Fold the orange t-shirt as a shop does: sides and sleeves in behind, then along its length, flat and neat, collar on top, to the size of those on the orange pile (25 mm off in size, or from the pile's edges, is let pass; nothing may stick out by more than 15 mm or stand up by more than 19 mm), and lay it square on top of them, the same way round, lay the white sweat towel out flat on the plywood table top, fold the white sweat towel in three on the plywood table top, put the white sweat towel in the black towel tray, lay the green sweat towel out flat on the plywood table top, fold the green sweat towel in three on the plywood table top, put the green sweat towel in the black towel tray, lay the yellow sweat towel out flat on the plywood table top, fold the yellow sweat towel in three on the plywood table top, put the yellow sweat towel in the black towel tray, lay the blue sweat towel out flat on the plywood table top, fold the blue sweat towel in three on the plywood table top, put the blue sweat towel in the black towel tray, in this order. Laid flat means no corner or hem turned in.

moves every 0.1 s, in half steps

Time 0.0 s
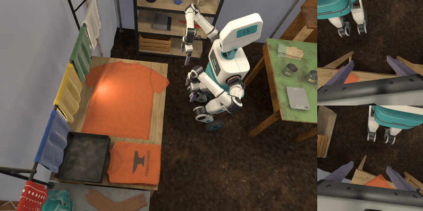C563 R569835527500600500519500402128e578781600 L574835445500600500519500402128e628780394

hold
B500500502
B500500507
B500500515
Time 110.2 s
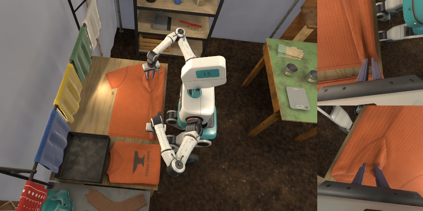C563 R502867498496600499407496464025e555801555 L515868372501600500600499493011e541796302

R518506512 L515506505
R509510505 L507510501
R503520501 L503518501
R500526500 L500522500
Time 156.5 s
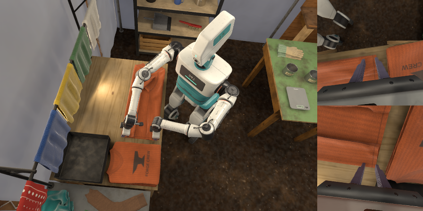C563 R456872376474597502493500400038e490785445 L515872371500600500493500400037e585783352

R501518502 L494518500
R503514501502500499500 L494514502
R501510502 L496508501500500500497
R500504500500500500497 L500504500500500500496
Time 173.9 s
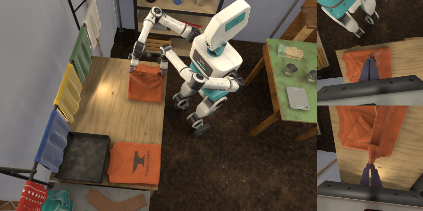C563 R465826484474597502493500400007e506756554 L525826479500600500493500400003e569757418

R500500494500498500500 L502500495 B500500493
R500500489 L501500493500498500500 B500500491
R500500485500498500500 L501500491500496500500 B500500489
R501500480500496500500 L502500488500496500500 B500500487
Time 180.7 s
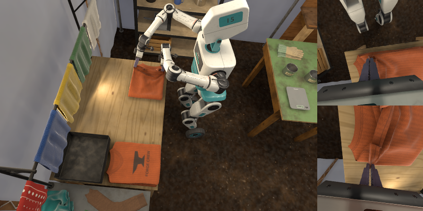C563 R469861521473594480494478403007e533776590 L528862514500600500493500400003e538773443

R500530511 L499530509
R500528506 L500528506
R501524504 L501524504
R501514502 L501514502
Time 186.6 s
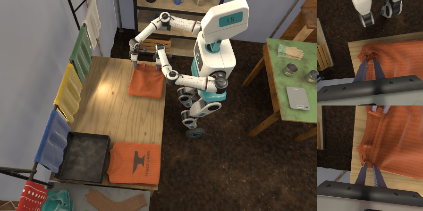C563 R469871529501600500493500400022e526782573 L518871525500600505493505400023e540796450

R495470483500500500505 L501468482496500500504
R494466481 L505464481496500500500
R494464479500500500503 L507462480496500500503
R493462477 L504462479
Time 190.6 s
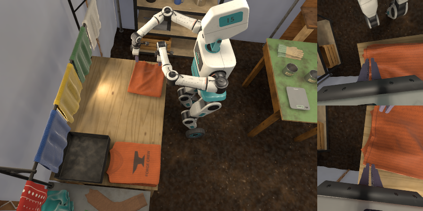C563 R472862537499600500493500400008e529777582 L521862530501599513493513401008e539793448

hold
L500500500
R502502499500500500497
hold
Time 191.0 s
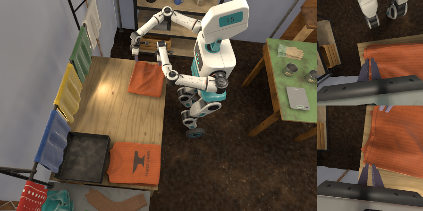C563 R472862537499600500493500400013e529776582 L521862530501599513494513401008e539793448

R500500500
hold
hold
B500500501
B500500508
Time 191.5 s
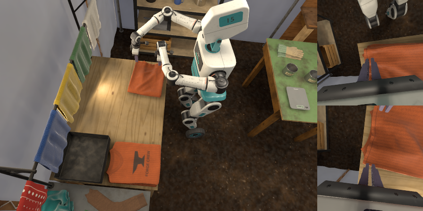C563 R472862537499600500493500400010e529776582 L521862530501599513494513401008e539793448

B500500520
R499500498 L499500498 B500500535
R499500496 B500500548
B500500558
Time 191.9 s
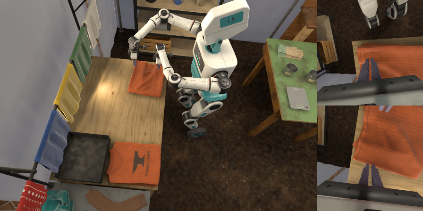C563 R468862522499600500503500400010e521776573 L518862520500599513503513401008e543793440

R501500497500498500500 L499500498 B500500566
B500500571
B500500573
B500500572
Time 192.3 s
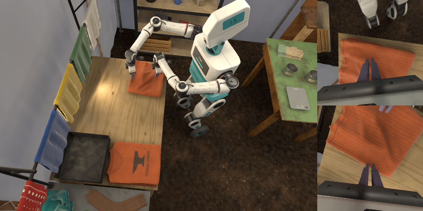C563 R465862489500600500524500403010e506776550 L514862498497599513524513404008e556793425

B500500568
B500500560
B500500550
B500500537
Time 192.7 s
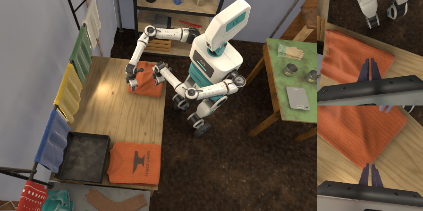C563 R469862461500600500542500409010e497776528 L515862478495599513541514410008e569793415

R499500503 B500500524
hold
R499500503 L499500503
R499500503
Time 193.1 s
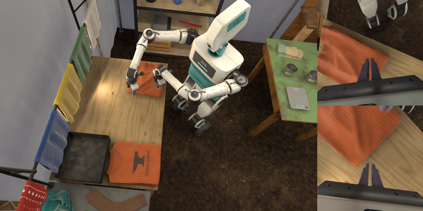C563 R470862455500600500546500411010e496776523 L515862474494599512545514412008e573793413

hold
hold
hold
R500500500500502500500
hold
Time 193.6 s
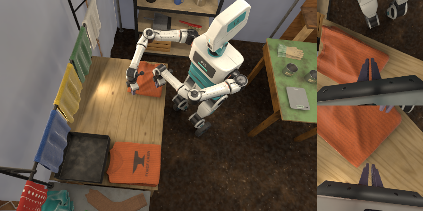C563 R470862455500600500545500411010e496776524 L515862474494599512545513412008e572793413

hold
R496498501500502500503 L501498497499492498504
R491496506500506500505 L504496494499484498507
R490496506500508500500 L505494491499482498500
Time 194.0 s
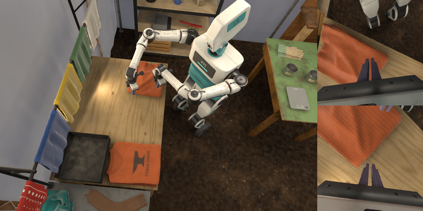C563 R469861456500600500543500410010e496776524 L516861474495599512550513414009e573793413

R490496506500508500509 L504494490497480499509
R488496507500508500500 L505494491497478497500
R486494508500508500503 L505494491499476496504
R486494508500508500500 L505494491499474496500
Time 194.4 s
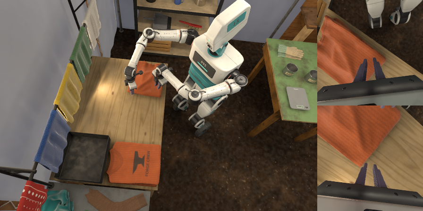C563 R466860457500600500537500407022e496776525 L517860472495599509564510424022e573791412

R486494508500510500504 L506494489497474497504
R486496508500510500500 L507494491497474497500
R486496508500510500505 L506494489499472496504
R488496507500510500500 L506494489499470496500
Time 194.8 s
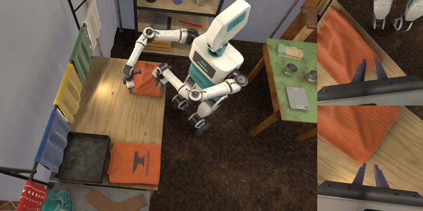C563 R463859459500600500531500405031e496776525 L518858469495600506578507438030e573790411

R488496507500512500504 L504494490497468497505
R489496509500512500500 L504494490497468497500
R489496509500512500505 L504494490497468497504
R490496508500512500500 L504496490498466494500
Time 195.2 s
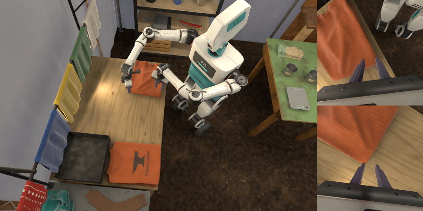C563 R461858461500600500522500402040e496776526 L519857467497600503591504459039e573789410

R491496506500512500505 L504496490498466494505
R492498507500512500500 L503496490497466497500
R496500506500512500500 L500498489497464497500
R498500505500512500500 L499500492499462496500
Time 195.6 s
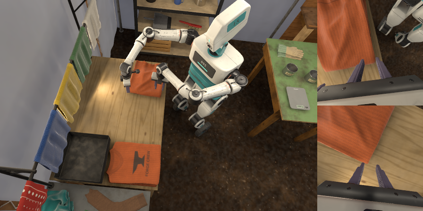C563 R459858462500600500513500401045e496776527 L520856465499600501599501484044e573788411

R500500504500510500500 L499500492499462498500
R500500504502508499500 L501500491500464500500
R500500504500506500500 L501500491500464500500
R501500504500506500500 L499502492500462500500
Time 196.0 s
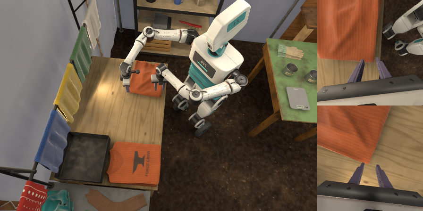C563 R459858463500600500506500400045e496776527 L520856463500600500599500513044e573788410

R500502506500506500500 L499502492500462500500
R500502506500506500500 L499502492500462500500
R500502504500506500500 L500502494500464500500
R501502504500506500500 L500502494500464500500
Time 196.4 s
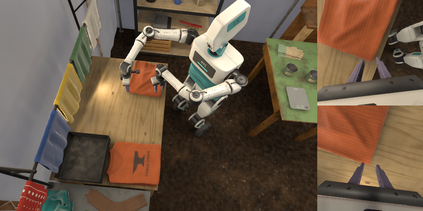C563 R459858464500600500502500400045e496776528 L520857461500600500592500540044e574789409

R501502504500506500500 L500502494500464500500
R501502504500506500500 L500504494500464500500
R500502504500506500500 L500504494500464500500
R501504504500506500500 L500504494500466500500
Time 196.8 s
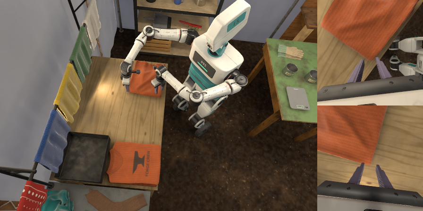C563 R459859465500600500497500400045e496776529 L520858460500600500577500564044e574789408

R501504504500506500500 L498504494500466500500
R501504504500506500500 L499506496500468500500e499512503
R501504504500506500500 L499506496500468500500
R501504504500506500500 L500506496500470500500
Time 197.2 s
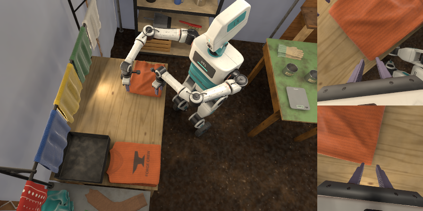C563 R460859466500600500492500400045e495776530 L519859459500600500559500581044e574791408

R501504502500504500500 L500506496498472501500
R501506502500504500500 L499506496500472500500
R503506501500504500500 L499506498500472500500
R503504501500504500500 L499506498500474500500
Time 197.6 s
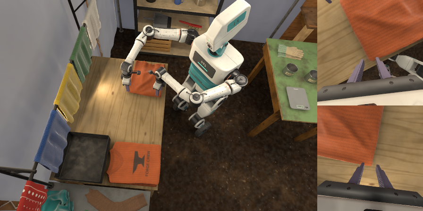C563 R460861466500600500489500401045e495776531 L519860458500600500540500592044e575792407

R501504502500504500500 L499506498500476500500
R501504502500504500500 L499506498500478500500
R502506499500504500500 L499506498500480500500
R502504499500504500500 L497504499500480500500
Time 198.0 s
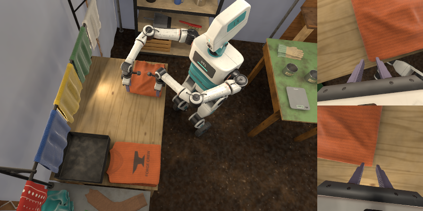C563 R460861466500600500486500401045e495777531 L519861458500600500524500597044e575793407

R502504499 L497504499500482500500
R501502502500502500500 L500502500500490500500
hold
R500500500 L499500498
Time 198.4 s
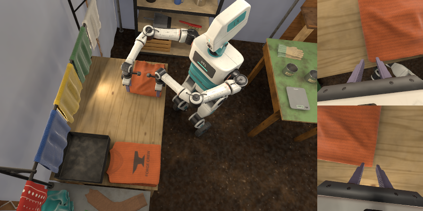C563 R461862467500600500484500401045e495777531 L519862458500600500515500599044e575793407

hold
L500502500
R500506500502500499500 L500506500
R499512498504500499500 L502512499502500499500
R499518498504500500500 L501518497504500499500
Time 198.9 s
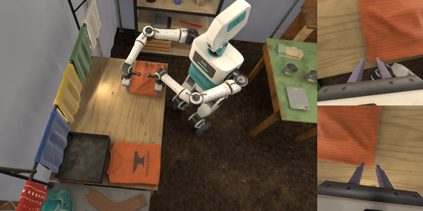C563 R461863466500600501484501401045e495777529 L519863457500600501515499599044e575794407

R499520498504500500500 L501520497506500500500
R499522498506500500500 L501522497506500500500
R499524498506500498500 L503524497504500499500
R499524498506500498500 L503526497504500499500
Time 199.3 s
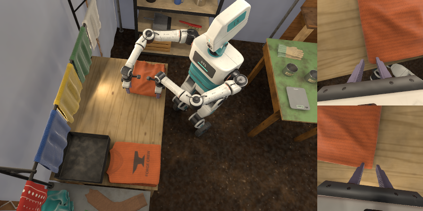C563 R460868466501600505484505401045e496780525 L519868457501600504515495599044e576797406

R499522498504500500500 L501524497506500500500
R501522497504500500500 L501522497506500500500
R499522496504500500500 L502522499504500500500
R499518498504500500500 L501518497504500499500
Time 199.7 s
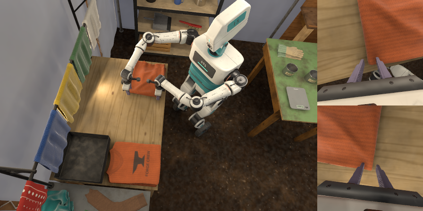C563 R460873465501600509484509402045e496783521 L519873456501600508515491598044e577801404

R499514498504500499500 L501514497504500499500
R500508500502500499500
R500504500 L502506499
hold
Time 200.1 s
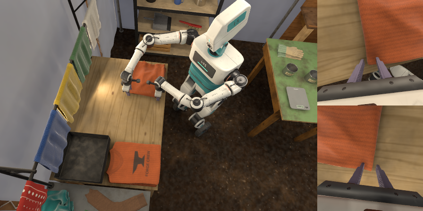C563 R460875465502599511484511402045e496784519 L520875456502599510515489598045e578802404

hold
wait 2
R500502500500500500493 L500502500500502500494
hold
hold
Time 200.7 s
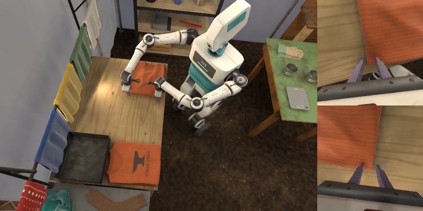C563 R460875465502599511484511402045e496784519 L519875456502599511516489598041e578802404

L502504499497500499500
R499502498
hold
hold
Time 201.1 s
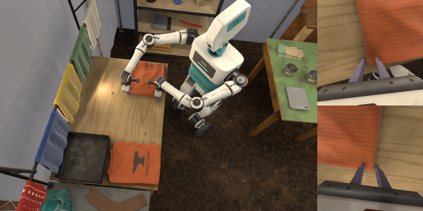C563 R460875465502599511484511402038e496784519 L520875456502599511516489598039e578802404

R499502498500500500494 L501504497500500500493
hold
hold
hold
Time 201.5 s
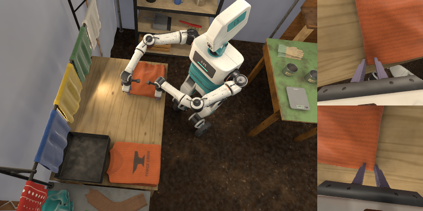C563 R460875465502599511484511402032e496784518 L520875456502599511516489598032e578802403

R500502500498498501497 L499504498
R500502500498498501496
R499502498500500500500
R499504498500500500503
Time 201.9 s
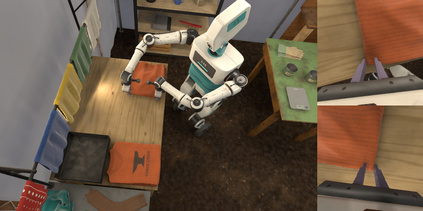C563 R460874465501599511485511402029e496784519 L520875456502599511516489598032e578802404

R499504498499500498497 L501504497497500499493
hold
L499504498498500501500
hold
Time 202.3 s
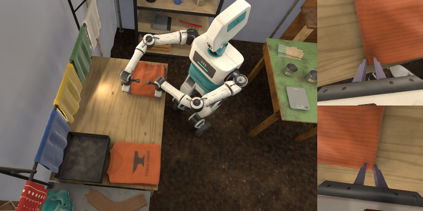C563 R460875465502599511485511402026e496784518 L520875456502599511516489598026e578802404

hold
hold
R500502500500500500492 L501504497497500499493
hold
hold
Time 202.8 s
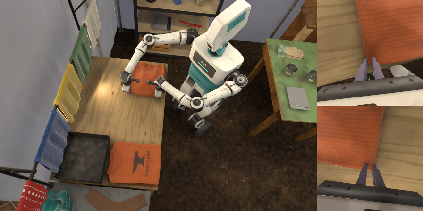C563 R460874465502599511485511402018e496784518 L520874456502599510516490598020e578802404

hold
R499504498498500501494 L500504500500500500492
hold
hold
hold
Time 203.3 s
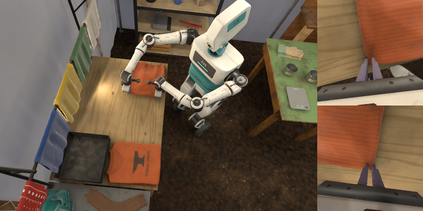C563 R460874465502599511485511402013e496784519 L519874456501599511515489598014e578802404

R498502501500500500495 L502506499499500498494
hold
hold
hold
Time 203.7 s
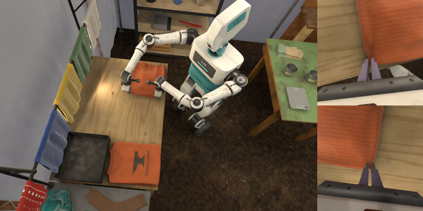C563 R460874465502599511485511402009e496784519 L519874456502599511515489598009e578801404

R500504500500500500495 L502508499498500501495
R500504500500500500495 L502508499498500501495
hold
hold
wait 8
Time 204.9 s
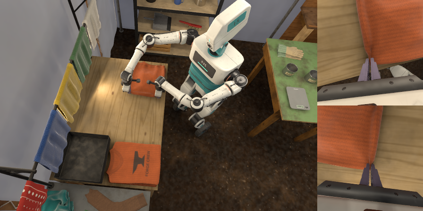C563 R460874465502599511485511402006e496784519 L519874456501599511515489598006e578801403

R499494503 L502496499
R500482504498502501500 L503484501495500498500
R500472504496502501500 L501476504
R499468503494500500500 L500470506496500500500
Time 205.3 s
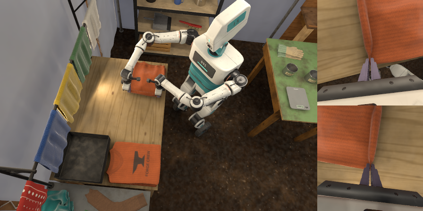C563 R460870466501600509484509402006e496782522 L520870457502600508515492598006e577799404

R499464503e500476522 L501466504496500500500
R500464504496500500500e499476520 L501464504494500500500
R501462504494500502500e498478522 L500462504494500500500
R501460504494500502500e499480524 L500462506496500500500
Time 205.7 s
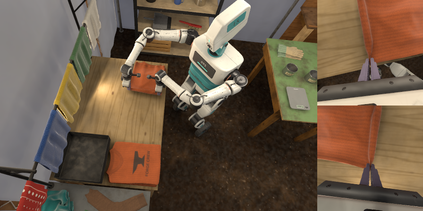C563 R460862466500600505485505401006e496777527 L520862458501600504515496599006e576795405

R499456503494500500500e501478523 L501458502496500500500
R499458503496500500500 L500458500494500500500
R501456502496500500500 L500456500494500500500
R501452504496502500500 L501454502496502500500
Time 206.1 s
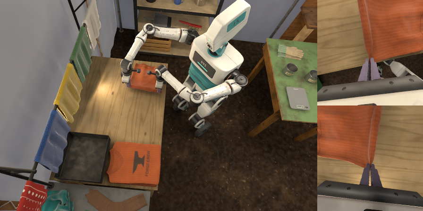C563 R460852467500600501484501401006e496773531 L520853458501600500515500599006e574789407

R500450504496502501500 L500450500496504500500
R499448503496504501500 L497448497496504500500
R499448503496504500500 L496446495496504501500
R501446502496504500500 L498446494496504501500
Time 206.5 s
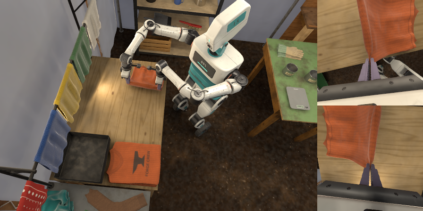C563 R460841468500600497482497402006e497768535 L519841457500600497518503598006e574782408

R501444502496504501500 L497444493496504500500
R499444503496504501500 L497444493496504500500
R499446503496506500500 L498446490496504500500e504450505
R498446501496506500500 L498448490496506501500e506440504
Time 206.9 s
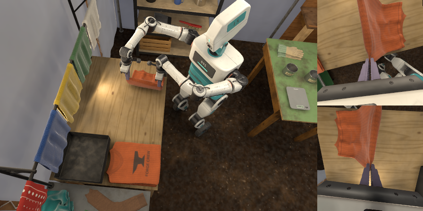C563 R460829468499600494478494403006e498764538 L519829455500600494521506597006e574774410

R499448498496506501500 L498448486494508502500e510444503
R503450497496510501500e509476505 L500450483494510502500e509456501
R503454492494512502500e509476505 L499452477494510502500e509466496
R504454488493512503500 L499454470494512502500e511462496
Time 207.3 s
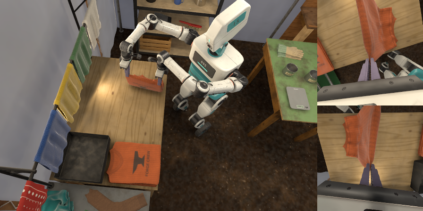C563 R461818467497599491471490405006e499759539 L518818451497599490528510595006e576764409

R506456483493512503500 L499456461492512501500e517456493
R509456479494512502500 L500456457492512501500e519462488
R510458477494512502500 L500456452493512503500
R511458474493512503500 L501458450494512502500
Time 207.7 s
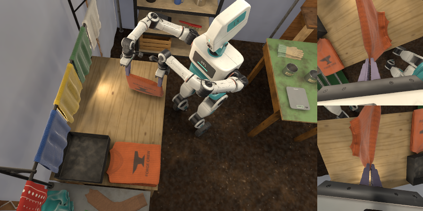C563 R463809463494599486463485408006e500755538 L518809442494599485537516592006e580756407

R510458472493512503500 L501460450494512502500e525466481
R513460473493512503500 L501460448493512503500e527462482
R514462475493512503500 L501460448493512503500e525472481
R514462475493512503500 L501462450493512503500
